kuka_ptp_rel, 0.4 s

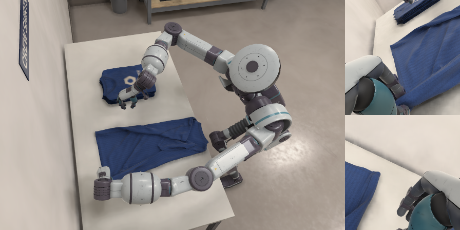R joints 133 54 -92 113 -120 83 -104, 775 -226 138, -1 -1 -100, 96 -26 -1, 25, tips 21 35 153, 30 81 155, 6 81 155. L joints 119 23 -66 37 105 -86 -73, 975 196 76, 0 -1 -100, -8 100 -1, 0, tips 23 -51 151, 29 -71 154, 6 -71 153. Torso joints 291. Base. Camera 885 800 1509, -21 -53 -82, -96 28 6

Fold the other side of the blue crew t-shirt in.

L: PTP_REL {A1 0.89, A2 -1.36, A3 0.43, A4 0.84, A5 -0.67, A6 0.00, A7 2.51}
